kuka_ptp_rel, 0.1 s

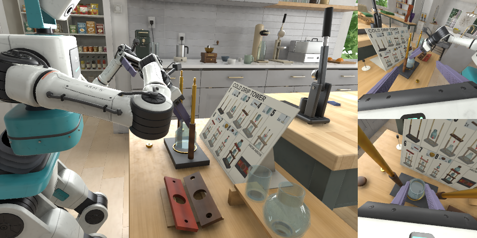R joints 76 29 -74 115 -129 91 67, 514 -58 141, 53 11 -84, 20 -98 0, 51. L joints 18 42 14 122 -73 87 -7, 404 176 271, 26 -89 -37, -83 -41 39, 128. Torso joints 280. Base. Camera 246 -810 448, 29 89 -35, 95 -30 3

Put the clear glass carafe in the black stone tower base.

R: PTP_REL {A1 -0.20, A2 -0.09, A3 -0.14, A4 0.00, A5 -0.27, A6 -0.08, A7 0.12}
R: GRIP(45.0)
